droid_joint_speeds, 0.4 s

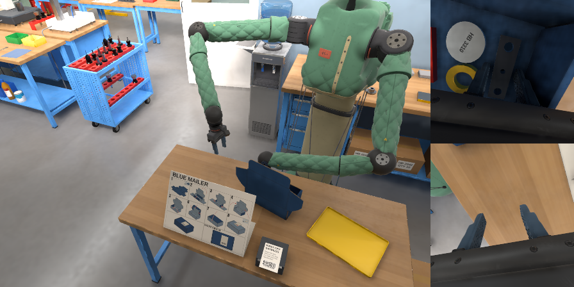R joints 96 54 -124 106 91 -54 -42, 720 -314 228, 0 16 -99, 100 0 0, 58. L joints 50 19 -88 90 44 -77 75, 680 -74 18, 14 0 -99, 0 -100 0, 41. Torso joints 925. Base. Camera 1587 369 1212, -58 -48 -65, -61 79 -4

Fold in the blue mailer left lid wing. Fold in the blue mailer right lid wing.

[0.00, 0.00, 0.00, 0.00, 0.00, 0.00, 0.00, 0.47, 0.00, 0.01, 0.00, 0.01, 0.00, 0.00, 0.00, 0.63, 0.000, 0.000, 0.000, 0.000]
